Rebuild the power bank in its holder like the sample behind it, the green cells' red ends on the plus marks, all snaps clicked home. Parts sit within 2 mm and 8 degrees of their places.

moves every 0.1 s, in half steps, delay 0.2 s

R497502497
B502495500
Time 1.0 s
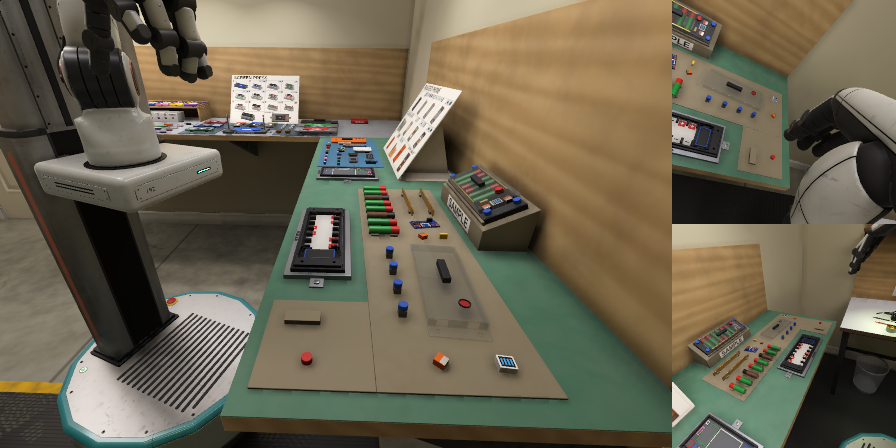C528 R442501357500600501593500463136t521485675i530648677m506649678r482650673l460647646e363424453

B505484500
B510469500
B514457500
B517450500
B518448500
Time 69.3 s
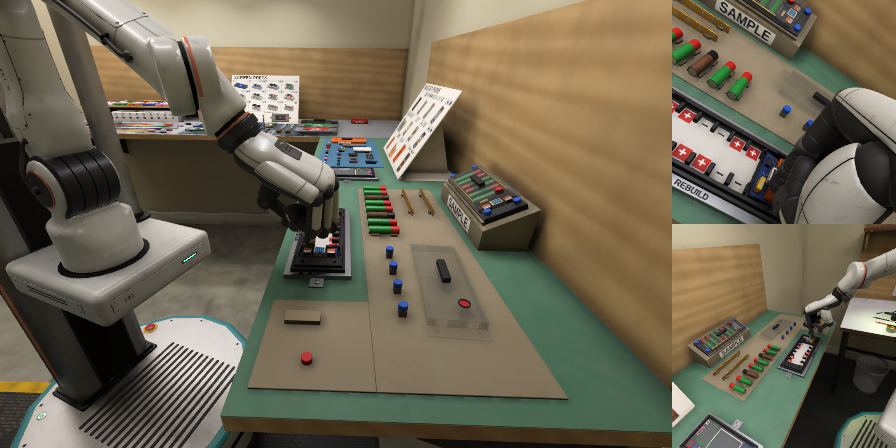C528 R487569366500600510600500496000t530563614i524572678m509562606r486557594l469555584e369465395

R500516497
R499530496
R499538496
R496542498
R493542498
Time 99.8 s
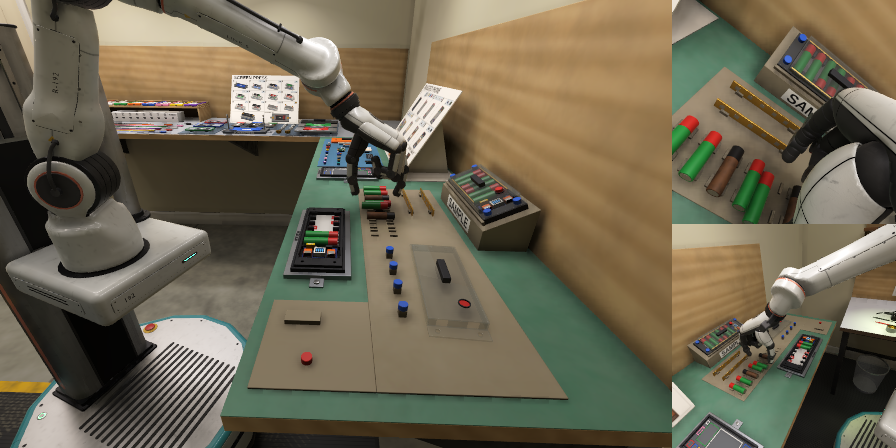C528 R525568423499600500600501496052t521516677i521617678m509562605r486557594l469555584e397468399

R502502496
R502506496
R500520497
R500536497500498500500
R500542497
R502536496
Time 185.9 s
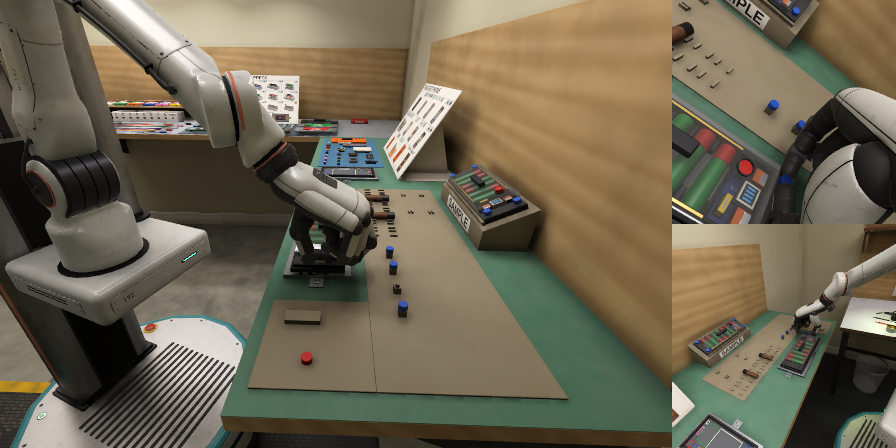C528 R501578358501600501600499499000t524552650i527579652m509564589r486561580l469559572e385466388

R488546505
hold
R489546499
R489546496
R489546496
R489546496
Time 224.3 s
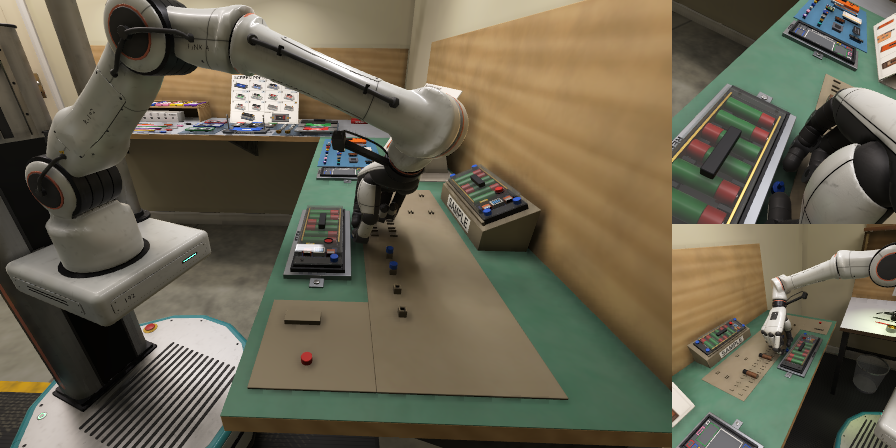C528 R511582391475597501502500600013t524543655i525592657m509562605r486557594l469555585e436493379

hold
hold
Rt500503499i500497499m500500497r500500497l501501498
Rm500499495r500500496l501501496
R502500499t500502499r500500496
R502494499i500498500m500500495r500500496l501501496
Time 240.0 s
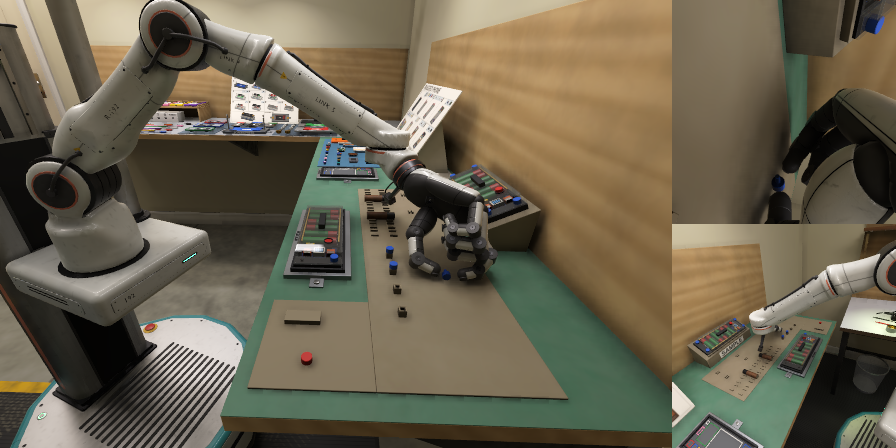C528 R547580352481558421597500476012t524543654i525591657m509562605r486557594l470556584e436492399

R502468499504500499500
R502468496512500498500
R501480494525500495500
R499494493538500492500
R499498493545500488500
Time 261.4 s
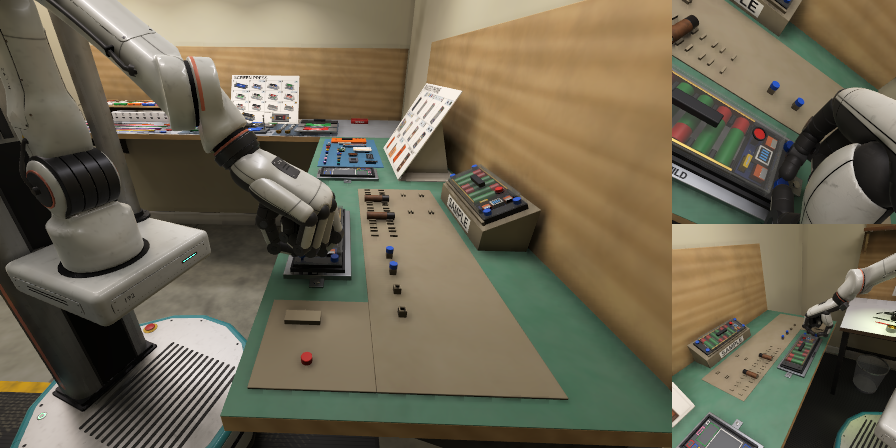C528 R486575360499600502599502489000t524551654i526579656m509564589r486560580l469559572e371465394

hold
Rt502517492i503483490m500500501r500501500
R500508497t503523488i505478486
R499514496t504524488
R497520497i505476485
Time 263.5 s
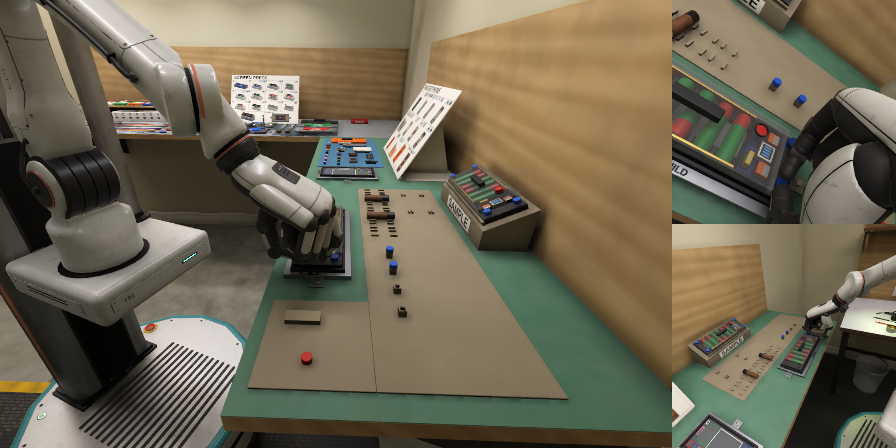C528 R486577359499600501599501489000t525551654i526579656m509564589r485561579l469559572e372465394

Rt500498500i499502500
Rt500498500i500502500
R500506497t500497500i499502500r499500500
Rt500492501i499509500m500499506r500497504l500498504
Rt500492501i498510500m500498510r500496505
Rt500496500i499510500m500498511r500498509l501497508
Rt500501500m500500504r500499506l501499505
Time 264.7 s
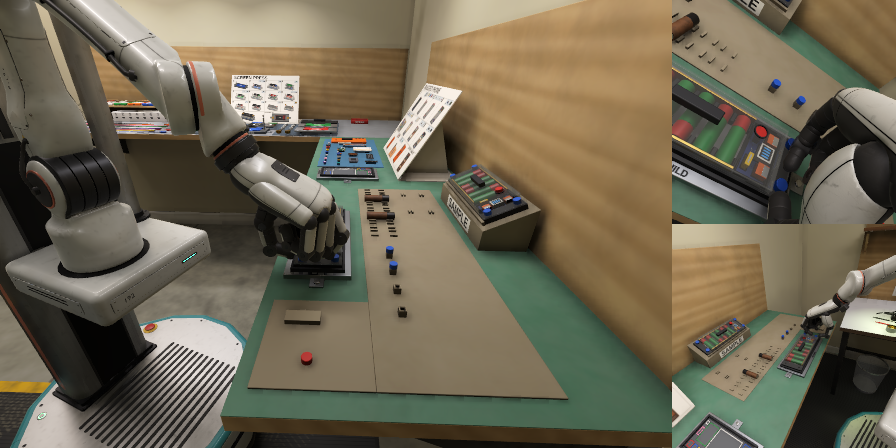C528 R486576360499600502599501489012t524544655i524594657m509562602r486557590l469556581e371465394

R575496492500496500500m500500502
R590500492500496500500l500499501
R597502494502496499500
R597504494500496497500
R594506494500494497500
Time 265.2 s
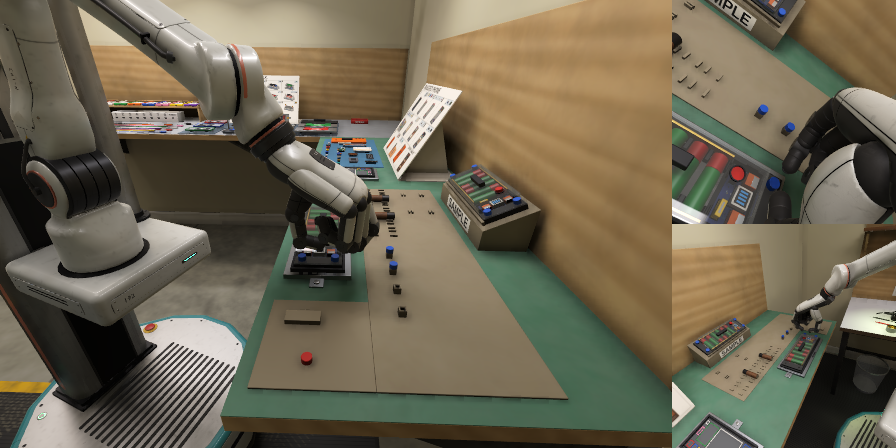C528 R504572359498600501600502493010t524544655i524590657m509561605r486557594l469556584e387466388

R581510495
R561516496499498496500
R539516496499498496500
R517510496
hold
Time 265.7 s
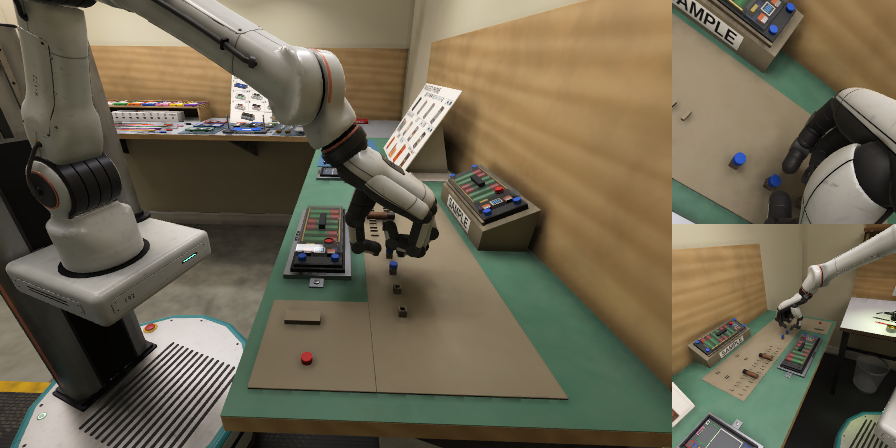C528 R524573358497600501600503496010t524545655i524590657m509561605r485557594l469555584e402470383

hold
R500504497
R500510497
R500522497502500499500
R500528497
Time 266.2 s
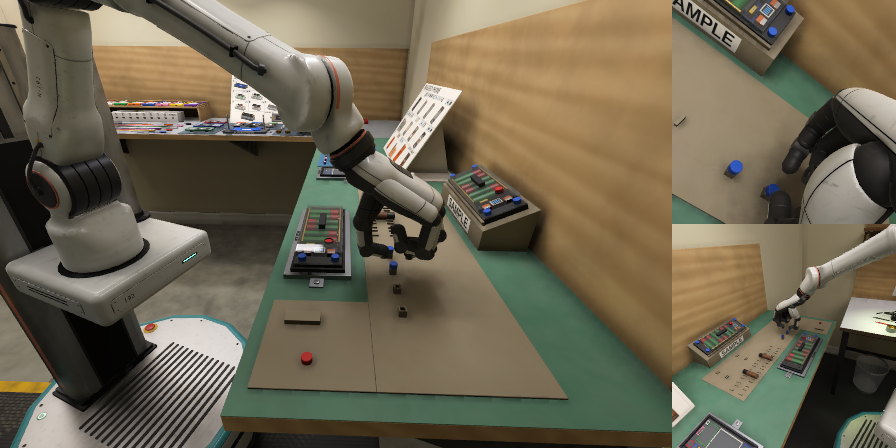C528 R526574358499600501600501497010t524545655i524590657m509561605r485557594l469555584e403471383

R500526497
R500518497
R500512497499500498500
hold
R502502499
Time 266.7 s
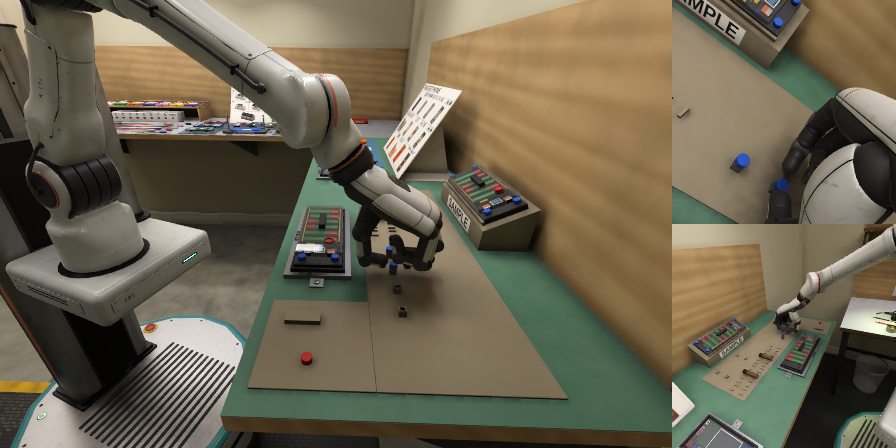C528 R526579358500600501600500497010t524544655i524590657m509561605r485557594l469555584e405472382

hold
Rt500504500i501494500
hold
Ri501494500
Rt500503500i501494500
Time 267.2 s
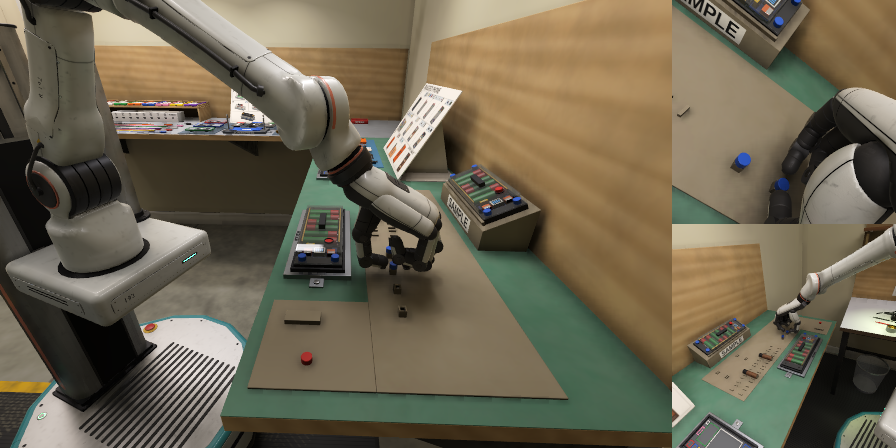C528 R526579358500600501600500497007t524546655i525587657m509561605r485557594l469555584e405472382

R503502497501500502500i501494500
Rt500503500i500494499
Rt500501499i500497498l501500500
Rt501505497i501494496m500500497r500500497l501501498
Rt501510495i502490494m500499495r500500496l501501496
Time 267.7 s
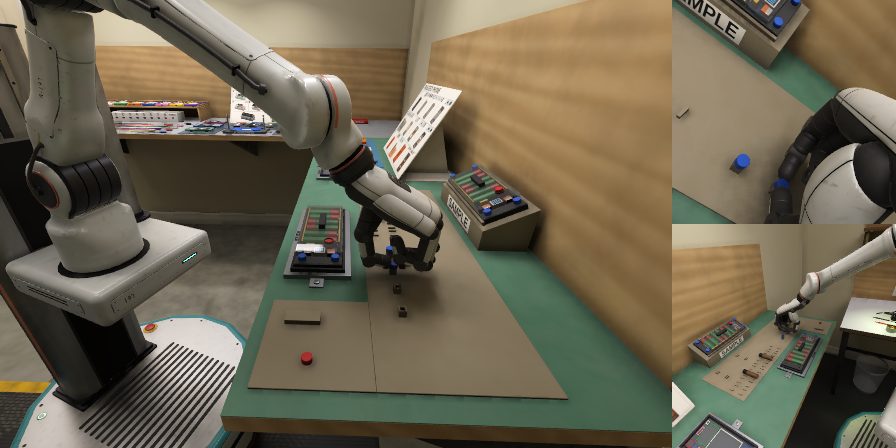C528 R526579358499600501600501497000t524549655i526580658m509561605r485557594l469555584e405472382

Rt502511494i502490494r500500496
Rt502512495i502489495m500500495r500500496l501501496
Rm500500495r500501496l501501497
Rr500501496l501501497
Ri502489494m500500496r500501496l500501497
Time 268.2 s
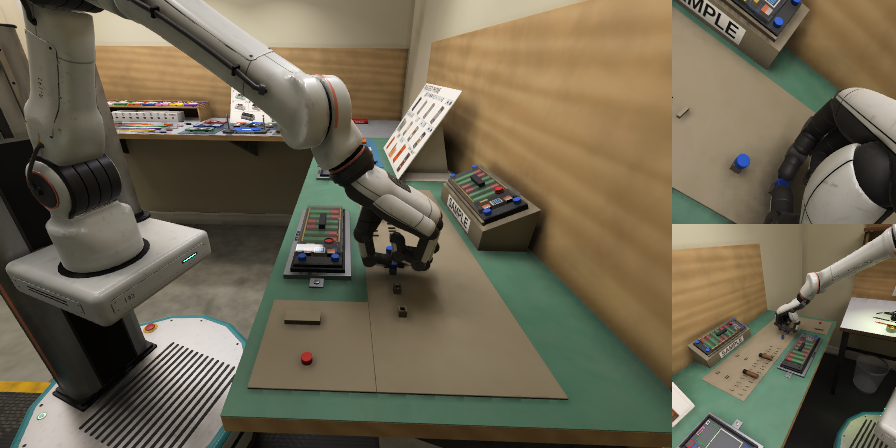C528 R526579358500600501600501497000t525550654i526579657m509561598r486557587l470557579e405472382

R500502497m500500496r500501496l500501497
R500496497
R500494497m500501496r500501496l500501497
hold
hold
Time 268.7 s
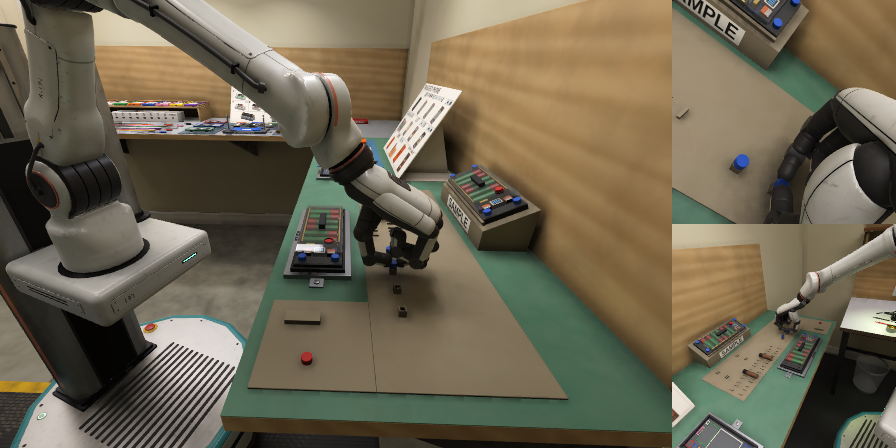C528 R526578358500600501600501497000t525550654i527579657m509561592r486559582l469559574e405472382

Rm500502498r499502499l500500499
hold
R502498499
R502490499
R502472499
R500454497
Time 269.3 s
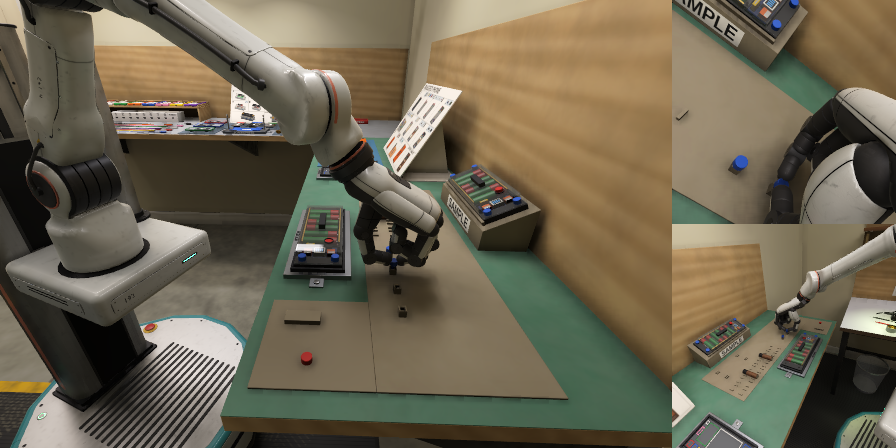C528 R526577358499600501600501497000t525550654i527579657m509564589r485561580l468559572e404471383

R491450518500502500500
R477462553501504502500
R464480582500506503500
R459494591498506501500
R459502597500506500500
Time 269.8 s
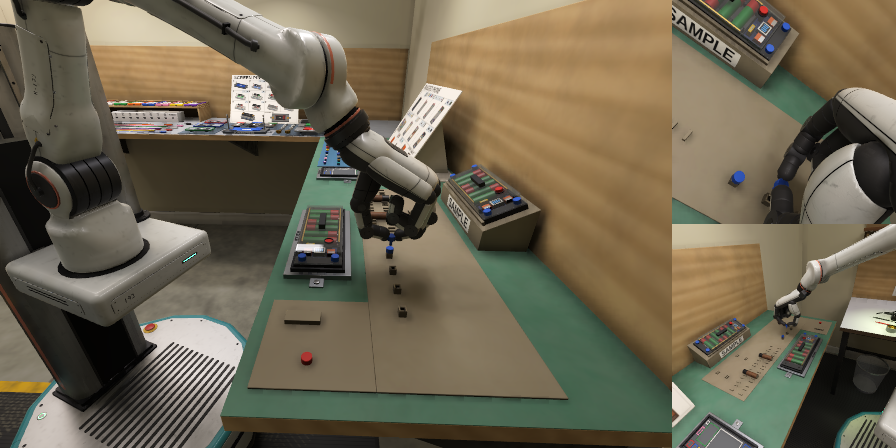C528 R524567364500600501600500495000t525550654i527579657m509564589r485561580l468559572e398469386

R459504597501504502500
R459504597501504502500
R459504597501506502500
R459508594501506502500
R459516594503506503500
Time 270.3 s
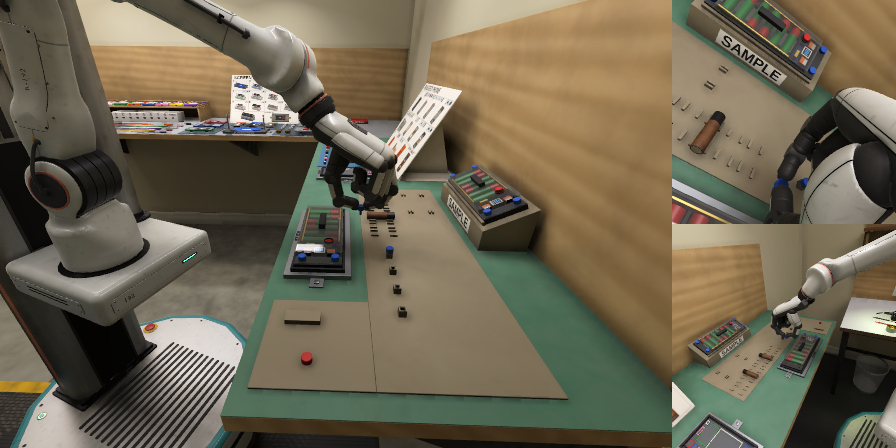C528 R511566392500600500599500489000t525550654i527579657m509564589r485561580l468559572e380465394

R469528578
R480540551501504502500
R489538525
R498520507503500500500
R500508500
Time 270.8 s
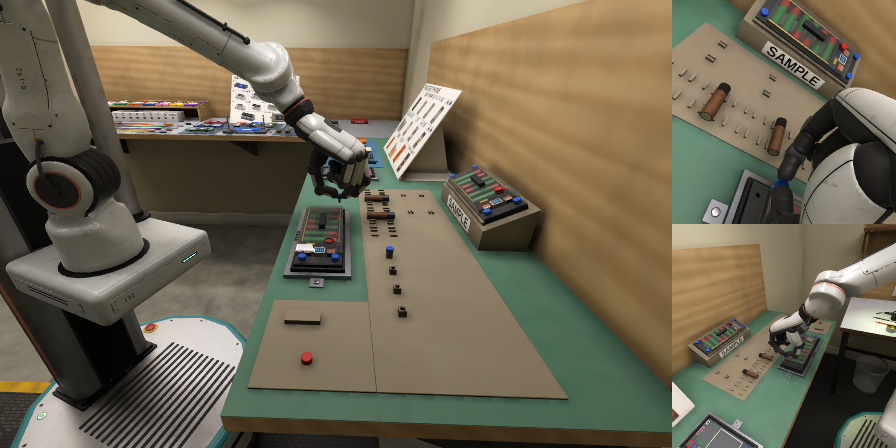C528 R502572412500600499599500484000t525550654i527579657m509564589r485561580l468559572e377465395

hold
hold
R502504496501500502500
R502506496
R502508496
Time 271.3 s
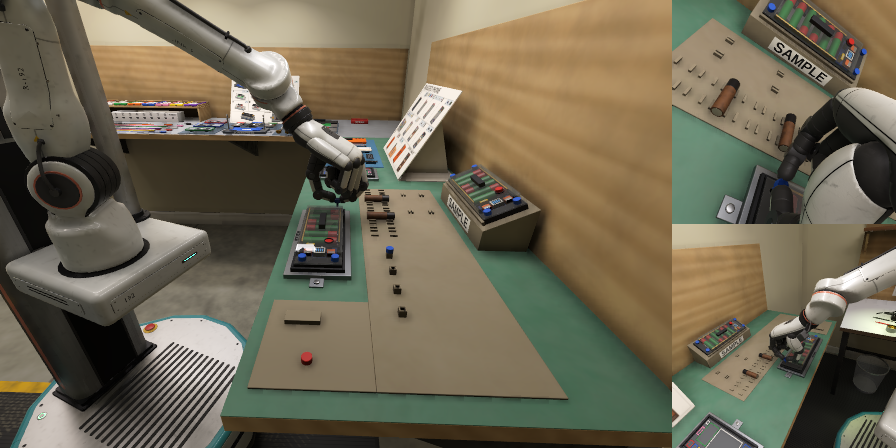C528 R502573413500600500599500484000t525550654i527579657m509564589r485561580l468559572e377465395

R500510497
R500512497
R500512497
hold
R500508497
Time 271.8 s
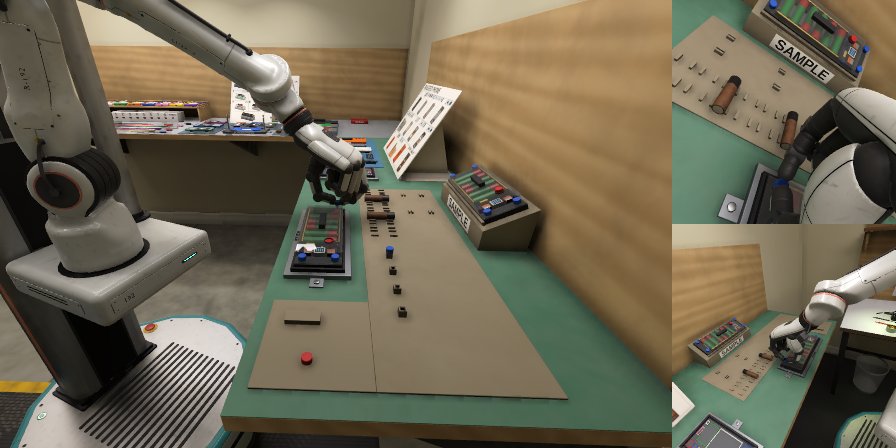C528 R502575413499600501599501484000t525550654i527579657m509564589r485561580l468559572e378465395

hold
hold
Rt503518491i503483490m500500501l501500501
R500508497t504524487i504478486
R499514496t504525487i505477486l501500500
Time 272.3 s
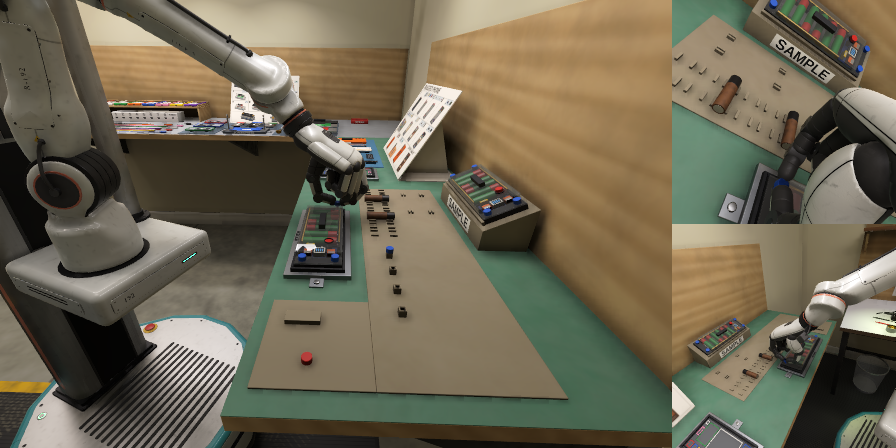C528 R502575413499600501599501485000t525550654i527579657m509564589r485561580l468559572e378465395

R497522497
R497528497r500501499
R495530497
R495536497t503525487i505476485m500500499
R495540497
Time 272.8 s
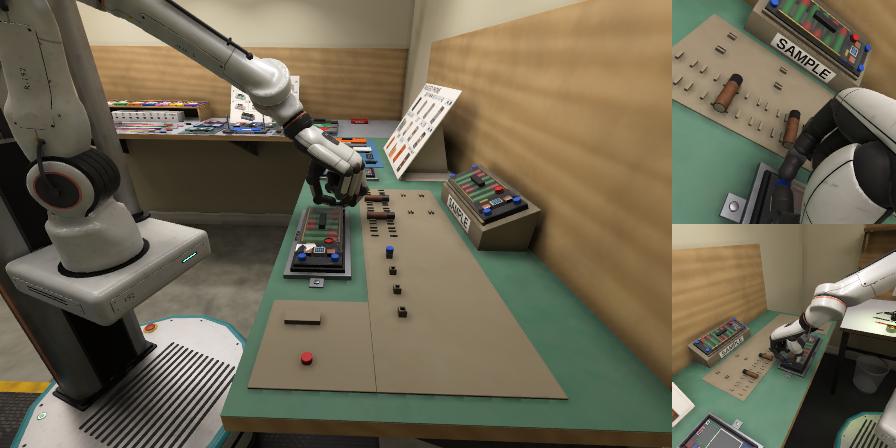C528 R502576413500600501599500485000t524551654i526579656m509564589r485561580l469559572e379465395

hold
hold
R495524497
R497516497
R497508497
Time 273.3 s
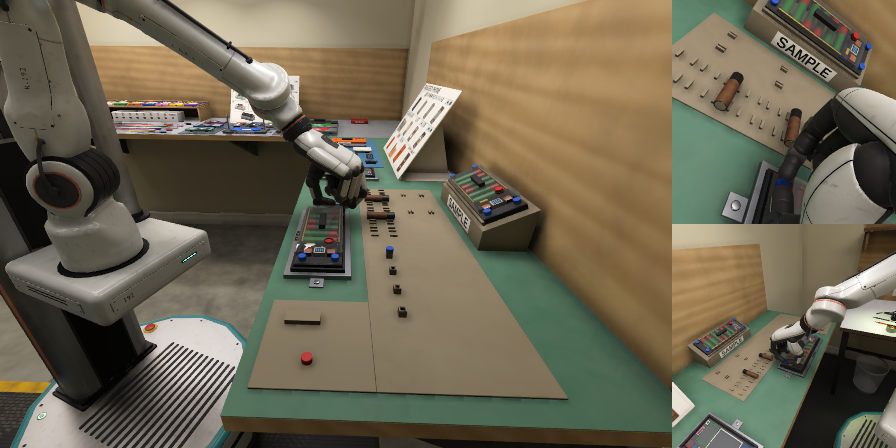C528 R502577413501600501599499484000t524550653i526579655m509564589r486561580l469559572e379465395

R500502497
hold
hold
Rt503519490i504481489
Rt501507497i501493497
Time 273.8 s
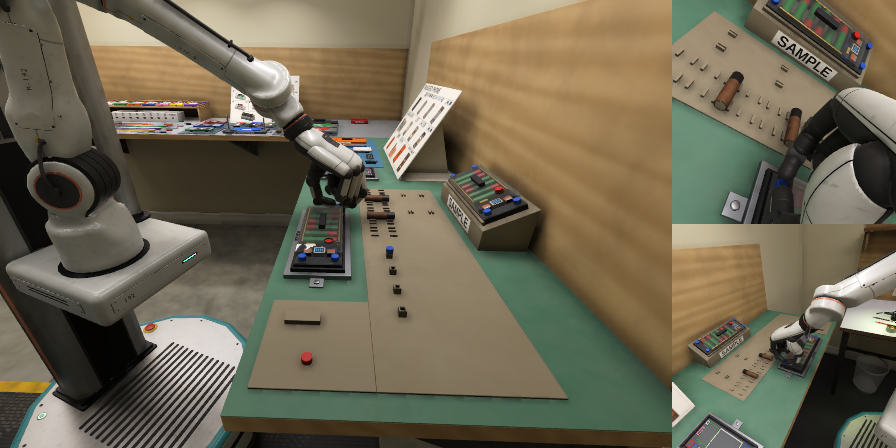C528 R502577413499600501599501484000t524550654i526579657m509564589r486561580l469559572e379465395

Rt500499500i501500500
Rt500498500i500501500
Rt500498500i500502500
Rt500498500i499503500
Rt500495500i499508500m500499503r500499502l500499502
Rt500493501i498511500m500499508r500500505l500500504
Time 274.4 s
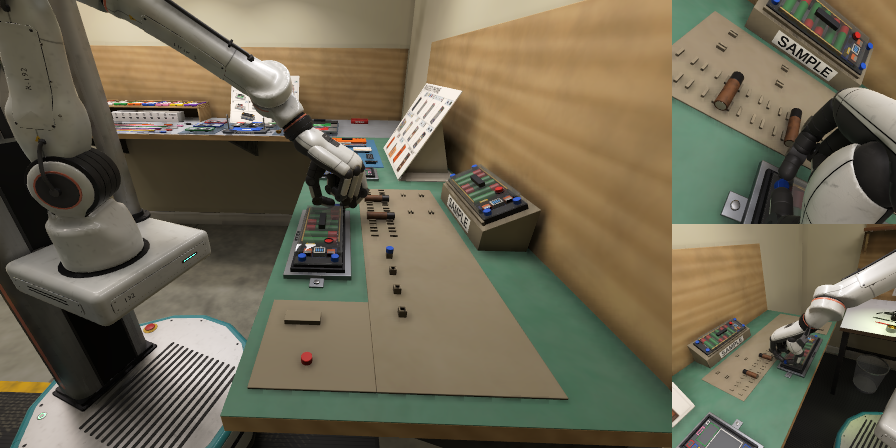C528 R502577413499600501599501484003t524548654i526580656m509564589r486561580l469559572e379465395

Rt500496500i498511500m500497511r500499506l500498504
Rt500499500i499504500m500498510r500499504l501497508
R500498497i500499500m500500508r500496506
R500478497m500501505r500497506l500501504
R505458493t500501500i500498500r500498505l501500503
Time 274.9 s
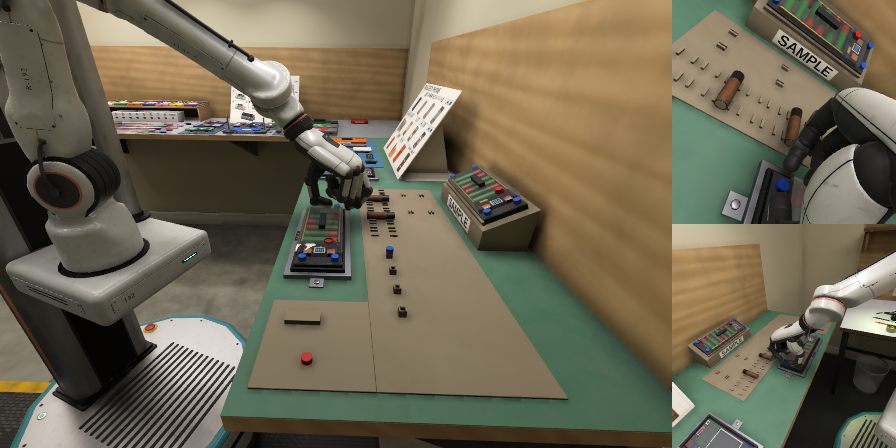C528 R502577413499600501599501484012t524543654i524592656m509561601r486560586l469556580e379465395

R519460466500498500500m500500502r500500503
R536476436501494502500r500500503
R549492415501492502500l501499501
R555500404500492500500
R556504401499492498500
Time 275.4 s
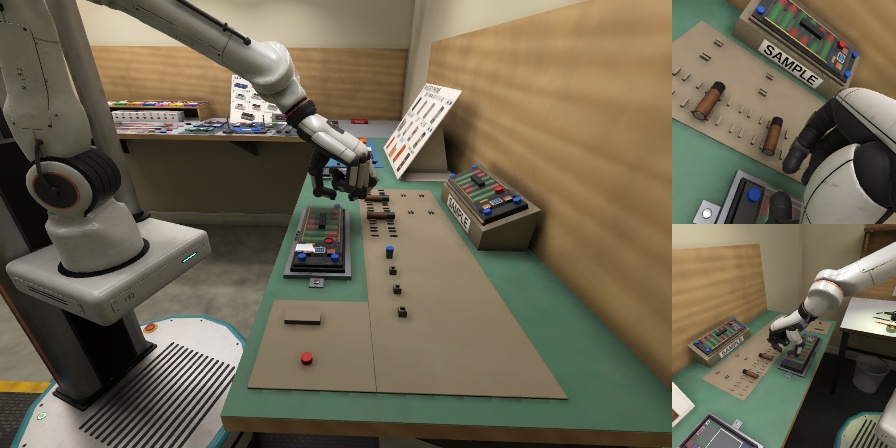C528 R507569404499600501599501487010t524544654i525590656m509561605r486557593l470556584e381465394

R554504400499494498500
R554506400499494498500
R552514407499492498500
R541528427
R526536453499498498500
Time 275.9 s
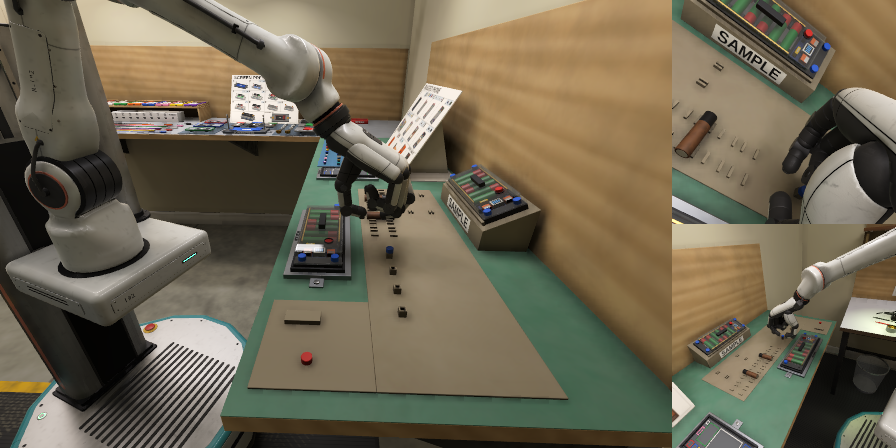C528 R522569379498600501600502495010t524544654i525590656m509561605r486557594l470555585e397468389

R511526475
hold
hold
hold
R502516499
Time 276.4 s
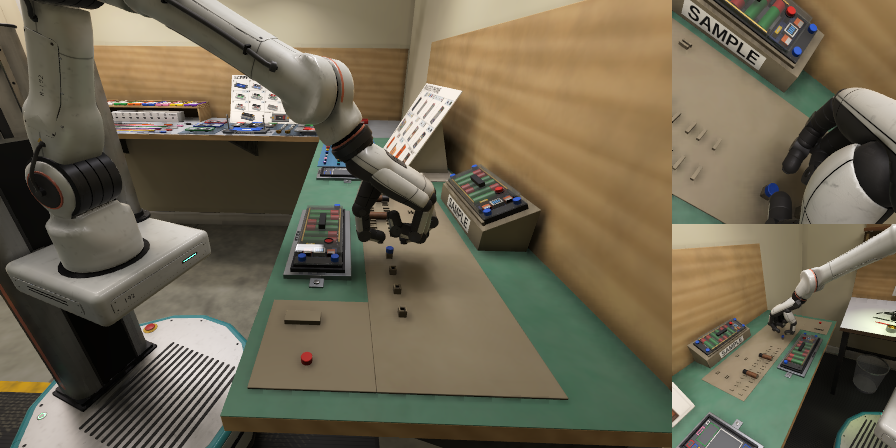C528 R526574370499600501600501497010t524544654i525590656m509561605r486557594l470555585e402470386

R502526499499498498500
R500530500
R502522499
R502514499
hold
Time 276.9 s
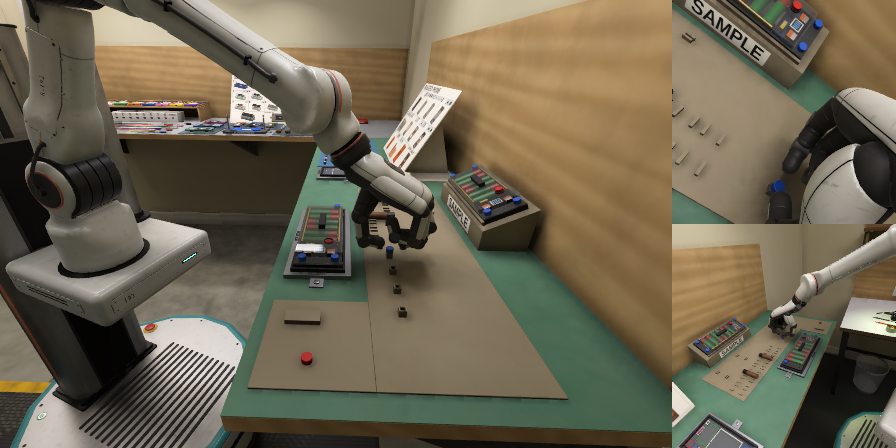C528 R526579370500600500600500497010t524544654i525590656m509561605r486557594l470555585e403471386

hold
Rt500502500i500498500
Rt500504500i500495500
R500504497503500500500
Rt501503500i501495500
Rt500503500i500495500
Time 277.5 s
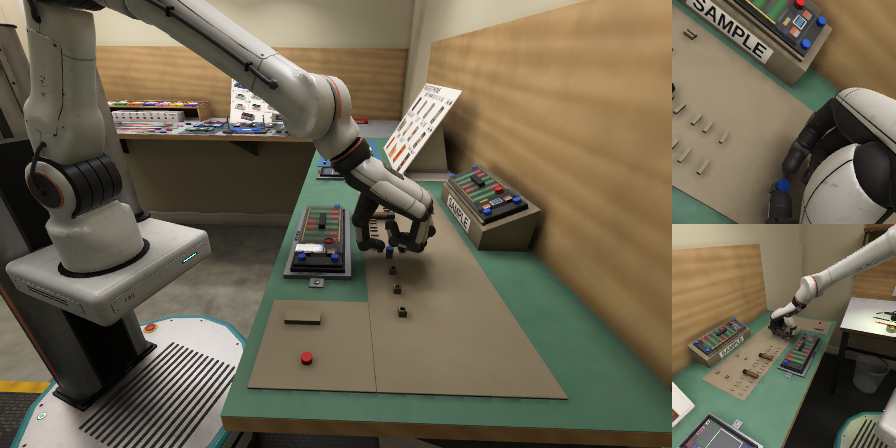C528 R526579371500600500600500497006t524546654i525587657m509561605r486557594l470555585e403471386

R502502496i500495500
Rt500503500i501495500
Rt500503500i500495500
R500504497t501501499i501498498m500501500r500501499
Rt501506497i501494496m500500496r500501496l500501497
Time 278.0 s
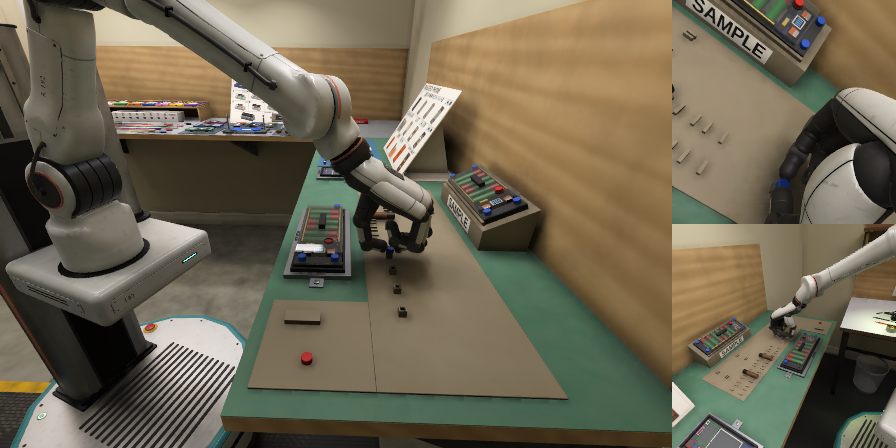C528 R526579370500600501600500497000t524549655i526581657m509561605r486557594l470555585e403471386

Rt501510495i502490494m500499495r500500496l501500496
Rt501511495m500500495r500500496l501501496
Rt501512495i502489495m500500495r500500496l501501496
Rm500500495r500500496
R500498497m500500496r500501496l500501497
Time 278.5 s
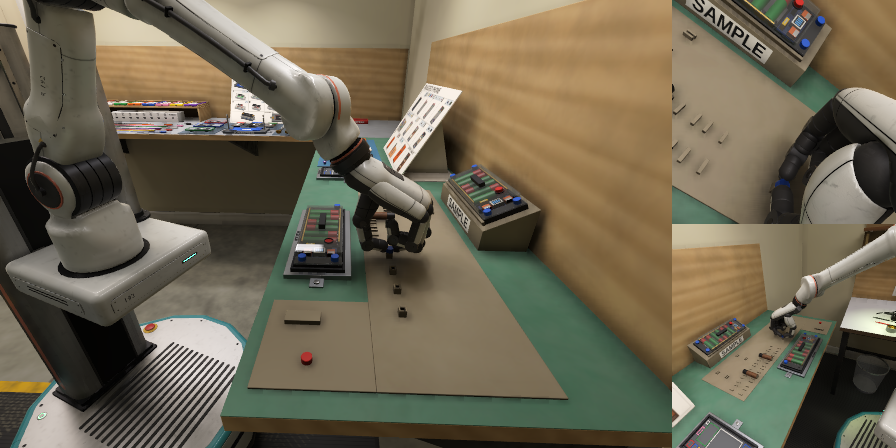C528 R526579370500600501600500497000t524551654i526579656m509561600r486557590l470556581e403471386

R500494497m500500496r500501496l500501497
Rm500500496r500501496l500501497
Rm500500496r500501496l500501497
hold
Rm500502498r499502498l500501498
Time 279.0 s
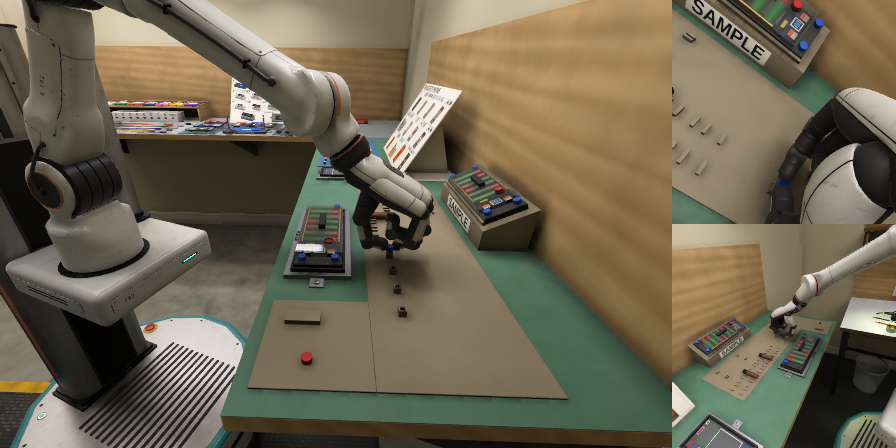C528 R526578370500600501600500497000t524551654i526579657m509561593r486558584l470558576e403470386

hold
R502508496
R502512496m500501499r500502498
R500510497
hold
hold
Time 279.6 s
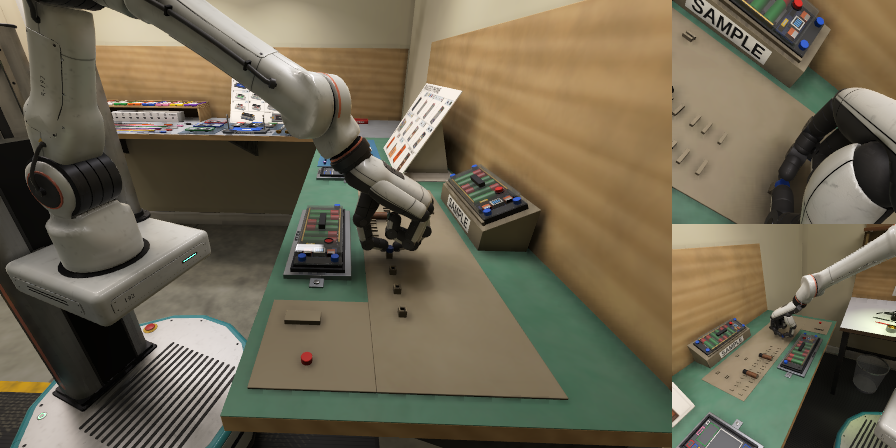C528 R526579370500600501600500497000t524551654i526579657m509564590r486561580l469559573e403471386

hold
Rt501506497i501494497
Rt499500500i500499500
Rt500499500i500501500
Rt500498500i500502500
Rt500498500i500502500
Rt500497500i499503500
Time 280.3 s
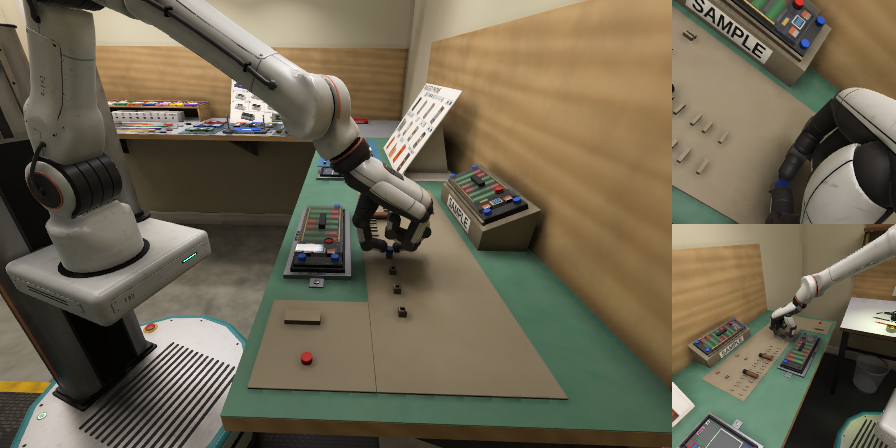C528 R526579370500600501600500497002t524549654i526581657m509564589r486561579l469559573e403471386

Rt500495500i499507500m500499506r500498505l501498503
Rt500497500m500499508l501496505
Rm499499508r500497510l501498507
Ri500501500m499500508r500499506l500499504
Rt501501500m500500503r500500505l500500503
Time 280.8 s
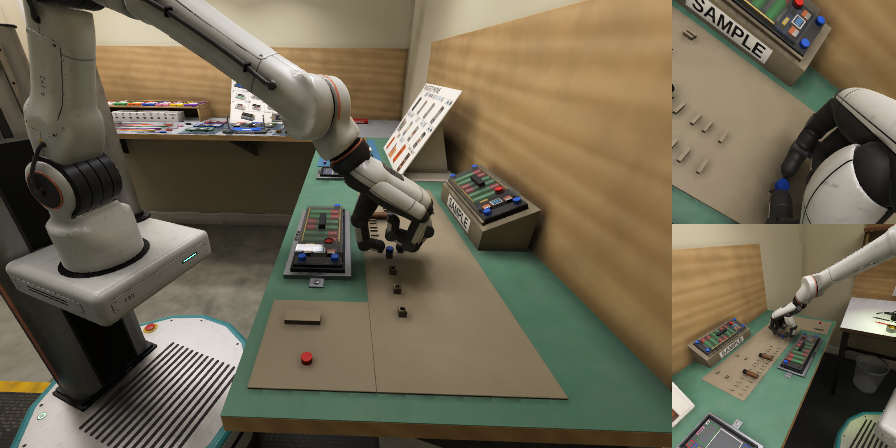C528 R526579370500600501600500497009t524545654i525588657m509563596r486559584l469556577e403471386

R502504496m500500503r500500503l500500502
Rm500500503l501500502
Rr500500503l501500502
Rm500500503r500499502l501500503
Rm500500503r500499502
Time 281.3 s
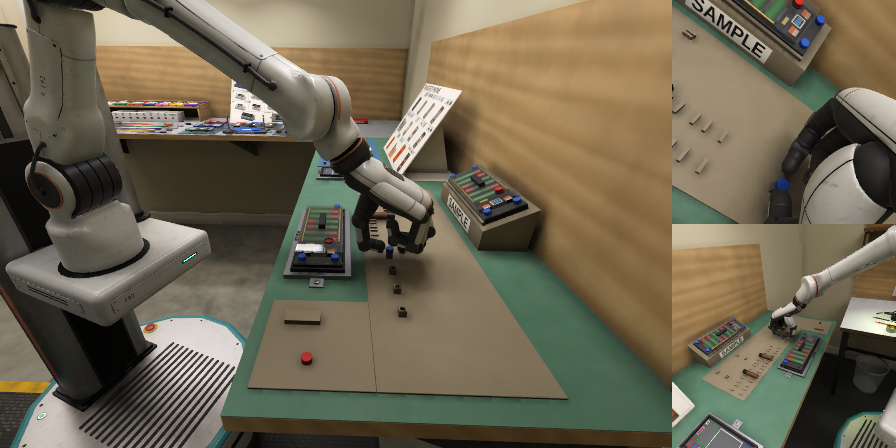C528 R526579370500600501600500497009t525546654i525589657m509562602r486558591l469556582e403471386

hold
Rt500504500i501494499m500500501
hold
Rt500504500
Rt500503500i500496500
Ri500496500
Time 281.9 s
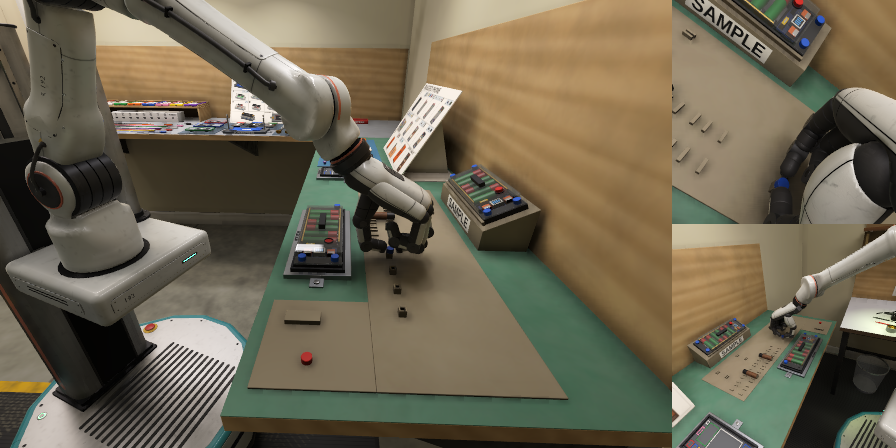C528 R526579370500600501600500497002t525549654i526583656m509562605r486557594l470556584e403471386

Rt500497500i500496500
Rt500501499i500499499
Rt501506497i501495497m500500496r500501497l500500497
Rt501512495i501492495m500499495r500500496l501500496
Rt501511495i502491495m500500495r500500496
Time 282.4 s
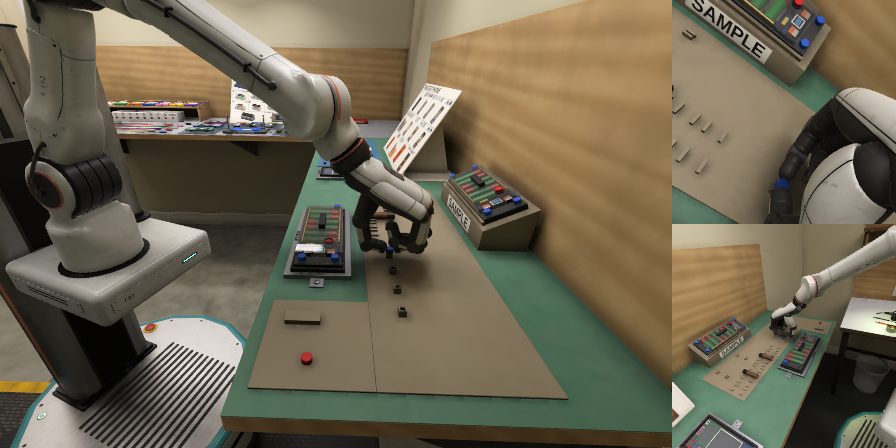C528 R526579370500600501600500497001t525549654i526581656m509562605r486557594l470556584e403471386

Rt501511496i502490496m500500495r499500496l501501496
Rm500500496r499500496
Rm500500496r500500496l501501497
Rt501511495m500500496r500501496l500501497
R500500497m500500496r500501496l500501497
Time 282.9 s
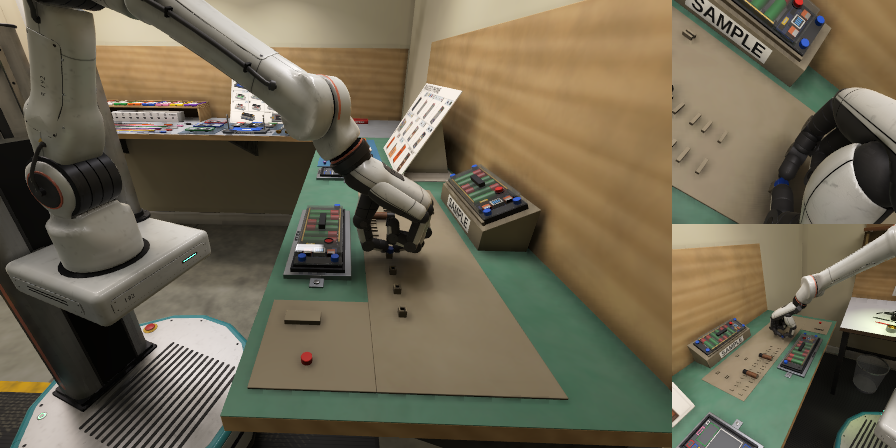C528 R526579370500600501600500497000t525552654i526580656m509562596r486557586l470557578e403471386

R500496497m500500496r500501496l500501497
R500496497i502490494m500501496r500501497l500501497
hold
Rt502511495m500502498r499502498l500501499
hold
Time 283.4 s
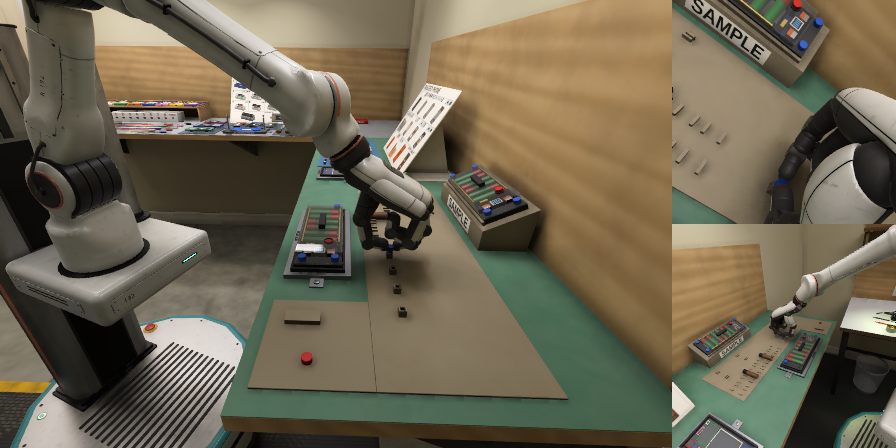C528 R526578370500600501600500497000t524552654i527580656m509563590r486558581l469559573e403470386

hold
R503492497r500502499
R502480496
R500462497
R497454503
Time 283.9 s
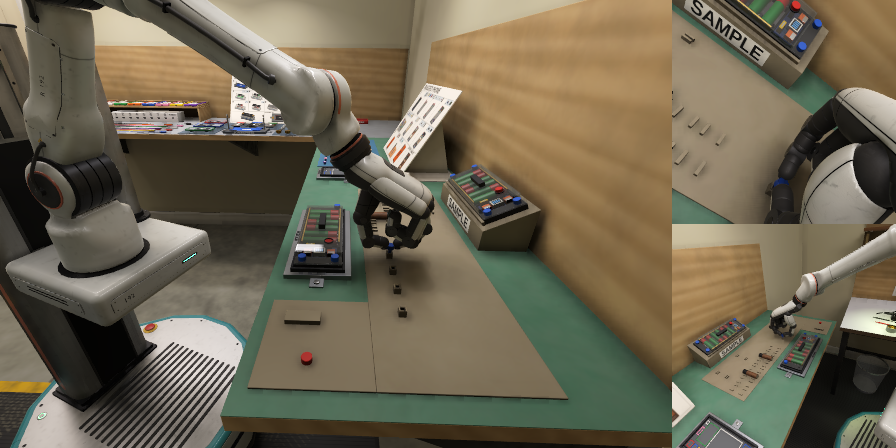C528 R526576370500600501600500497000t525552654i527580656m509564589r486561580l469559573e402470386

R478458526
R453470553
R437484568
R435498572
R432504575500498503500
